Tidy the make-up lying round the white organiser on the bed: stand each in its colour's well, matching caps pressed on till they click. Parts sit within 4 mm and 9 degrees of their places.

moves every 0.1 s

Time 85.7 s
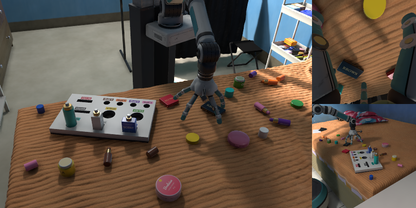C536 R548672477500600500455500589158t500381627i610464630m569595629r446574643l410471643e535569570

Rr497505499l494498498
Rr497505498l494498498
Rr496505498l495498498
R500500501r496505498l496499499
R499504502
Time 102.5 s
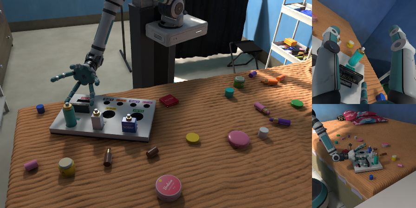C536 R420653489487501401406530513158t500408646i589471645m556576645r446574646l413472646e470569592

R509477512504500501500
R516475501507500503500
R528479485511500505500
R540487472515501505500
R548494467517501505500
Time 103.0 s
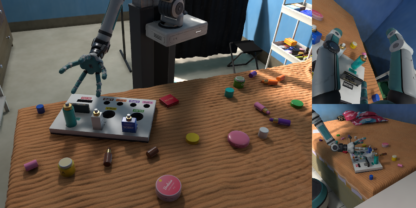C536 R431643485486517402404522518158t500410647i586472646m553573646r447573647l415472647e483554596

R553499467518500506500
R556503471518499505500
R559504476517498504500
R561505482516497504500
R563506487516496504500
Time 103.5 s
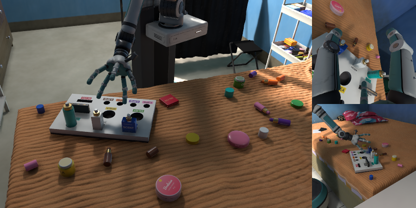C536 R463646471485546413402507520158t500410647i586472646m553573646r447573647l415472647e502547593

R564507492516496503500
R564507496516496502500
R563507500515495502500
R563507504515494502500
R564506509514494502500
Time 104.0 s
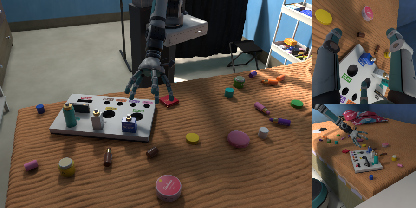C536 R497651469489569429401497512158t500410647i586472646m553573646r447573647l415472647e516545593

R564507513514493502500
R563507517514492501500
R561506519514492501500
R558505522514492501500
R557505524514492501500
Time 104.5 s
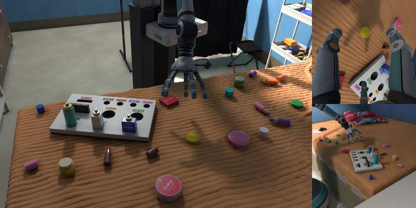C536 R528655477494584446400492498158t500410647i586472646m553573646r447573647l415472647e528543594

R555504527514492501500
R554504530513491500500
R553503533513490500500
R552504535514490501500
R550505537514490501500
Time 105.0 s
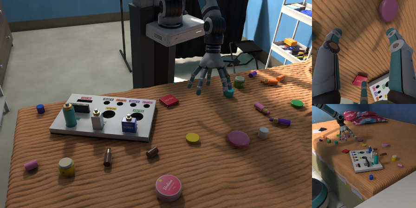C536 R562658496500596471403493477158t500410647i586472646m553573646r447573647l415472647e537543596

R548506539513490501500
R546507541513490500500
R543509542513490500500
R535514538511491501500
R526518531509493501500
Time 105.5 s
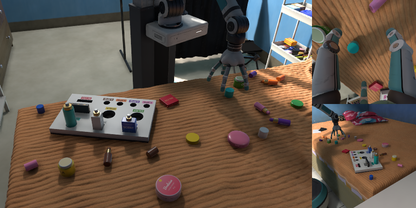C536 R585663516501600493408498460158t500410647i586472646m553573646r447573647l415472647e547545598

R515517519506496500500
R506513509503498499500
R500507503
R499502501
R499499500500500500500
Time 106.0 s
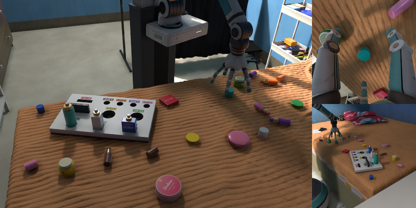C536 R591670524500600500411500455158t500410647i586472646m553573646r447573647l415472647e550547596

R499499500
Rt500502500i498500500m499498500r501498500l501501500
Rt500505500i495501500m497495500r503496500l505502500
Rt500508500i492502500m495493500r505493500l508503500
Rt500510500i490503500m494492500r506492500l510503500
Rt500509500i490504500m494491500r506492500l510503499
Rt500508500i490504500m494491500r506492500l509503500
Rt500506500i490504500m493491500r506491500l509503500
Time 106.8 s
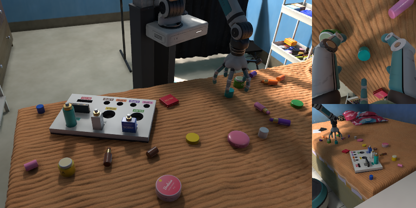C536 R591670524500600500411500455135t500424647i572477647m544560647r456561647l429477647e550547596

Rt500505500i489503500m493491500r506491500l510503500
Rt500506500i489503500m493491500r506491500l510503500
Rt500507500i489503500m493490500r506491500l510503500
Rt500508500i489504500m493490500r507491500l510503500
Rt500508500i489504500m493490500r507491500l511503500
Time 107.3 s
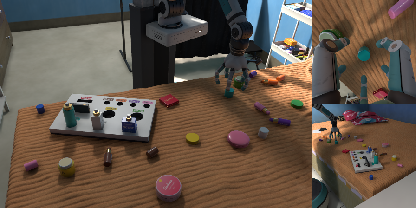C536 R591670524500600500411500455106t500434647i556482647m534547647r465548647l443481647e550547596

Rt500508500i489504500m493490500r507491500l511503500
Rt500509500i489504500m493490500r507491500l511504500
Rt500509500i488504500m493490500r507491500l511504500
Rt500509500i488504500m493491500r507490500l511504500
Rt500510500i495501500m497496500r504494500l511504500
